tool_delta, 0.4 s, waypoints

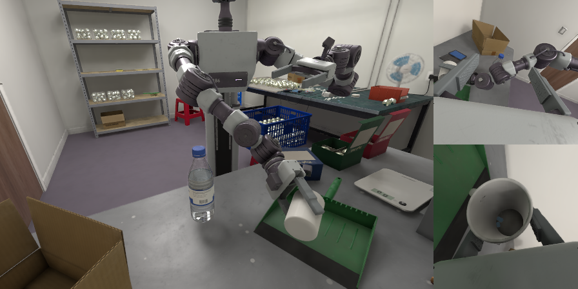R 200 354 360, 26 37 -89, 30 -91 -29, 70. L 215 74 638, -84 18 -52, -54 -16 82, 104. Camera 451, -1 40 91, 100 2 0

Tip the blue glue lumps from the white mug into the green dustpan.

R500493502497489466491 L500500500500500500500
